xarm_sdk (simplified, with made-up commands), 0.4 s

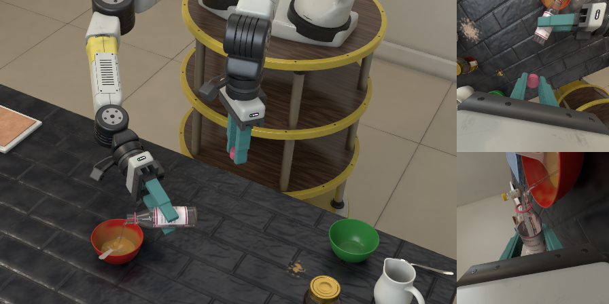R 851 132 76, 45 84 -31, -22 -23 -95, 44. L 748 223 228, 0 0 -100, -64 -77 0, 26. Camera 1822 698 1164, -71 -33 -62, -46 88 6
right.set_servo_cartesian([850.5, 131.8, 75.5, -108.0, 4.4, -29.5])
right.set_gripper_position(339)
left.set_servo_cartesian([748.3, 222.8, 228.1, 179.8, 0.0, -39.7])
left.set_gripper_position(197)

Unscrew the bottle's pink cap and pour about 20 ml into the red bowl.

right.set_servo_cartesian([850.1, 132.0, 77.0, -107.4, 4.8, -29.4])
right.set_gripper_position(265)
left.set_servo_cartesian([748.3, 222.9, 228.2, 179.8, 0.0, -39.7])
left.set_gripper_position(3)
